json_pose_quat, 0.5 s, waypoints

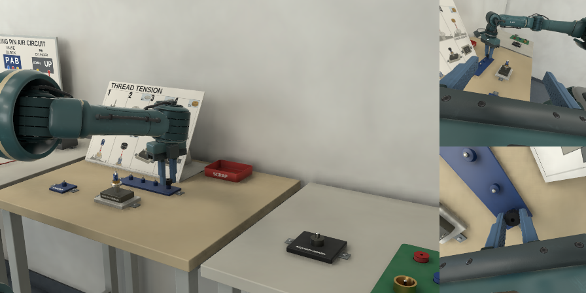R 555 -269 36, -2 -1 -100, 83 -55 -1, 23. L 456 165 242, -3 -100 -7, -100 2 6, 110. Base. Camera -757 -913 574, 90 33 -29, 34 -94 -1
{"right": {"position": [0.555, -0.269, 0.036], "rotation": [0.001, -0.881, -0.472, 0.012], "gripper": 0.023}, "left": {"position": [0.456, 0.165, 0.242], "rotation": [0.503, 0.525, -0.509, 0.461], "gripper": 0.110}, "base": [0.000, 0.000, 0.000]}

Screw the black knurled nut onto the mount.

{"right": {"position": [0.549, -0.262, 0.124], "rotation": [0.000, -0.778, -0.628, 0.009], "gripper": 0.000}}
